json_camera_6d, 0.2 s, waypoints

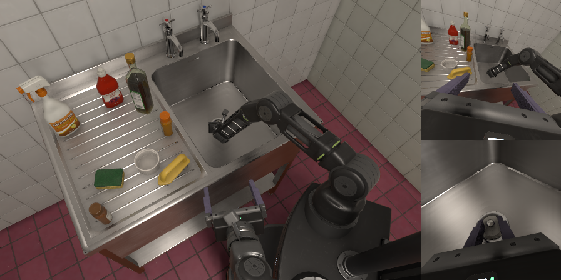R 45 -87 1482, -2 -23 97, 100 -1 2, 36. L 50 132 770, -10 -50 86, 99 -16 2, 110. Camera 1265, 1 -50 -87
{"right": {"position": [0.045, -0.087, 1.482], "rotation": [-0.009, -0.974, -0.228, 1.000, -0.013, 0.017], "gripper": 0.036}, "left": {"position": [0.050, 0.132, 0.770], "rotation": [-0.130, -0.852, -0.507, 0.986, -0.165, 0.024], "gripper": 0.110}}

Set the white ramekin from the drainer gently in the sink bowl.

{"right": {"position": [0.045, -0.087, 1.482], "rotation": [-0.008, -0.974, -0.227, 1.000, -0.013, 0.017], "gripper": 0.041}, "left": {"position": [0.050, 0.132, 0.770], "rotation": [-0.129, -0.852, -0.508, 0.986, -0.164, 0.025], "gripper": 0.110}}
